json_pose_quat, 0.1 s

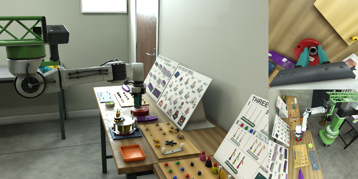R 913 313 44, 0 0 -100, 70 72 0, 32. Base. Camera 372 -1070 564, 34 90 -27, 94 -35 -1
{"arm": {"position": [0.913, 0.313, 0.044], "rotation": [0.002, -0.377, -0.926, -0.001], "gripper": 0.032}, "base": [0.000, 0.000, 0.000]}

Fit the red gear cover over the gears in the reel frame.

{"arm": {"gripper": 0.000}}
